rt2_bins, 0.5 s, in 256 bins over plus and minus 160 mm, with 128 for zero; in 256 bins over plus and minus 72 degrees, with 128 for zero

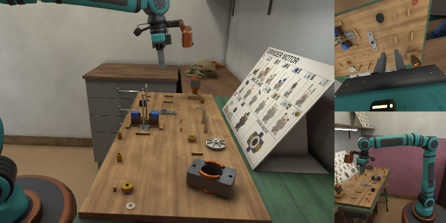R 564 396 184, 12 2 -99, -21 98 0, 23. Camera 807 -484 357, -22 90 -38, 97 25 2

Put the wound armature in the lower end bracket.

0 187 200 142 127 135 128 201
